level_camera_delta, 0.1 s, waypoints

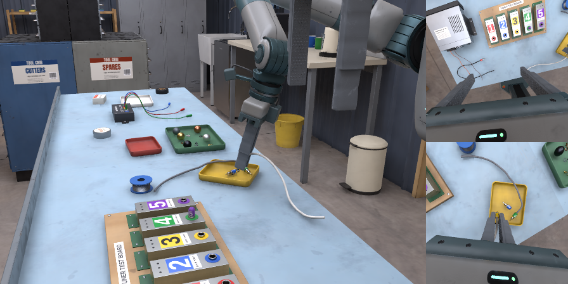R 69 362 896, -24 97 10, 38 0 92, 10. L 128 100 496, 0 100 0, -18 0 98, 128. Camera 417, 0 33 94, 100 0 0

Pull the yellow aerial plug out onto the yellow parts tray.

R500514500500500499490 L500500500
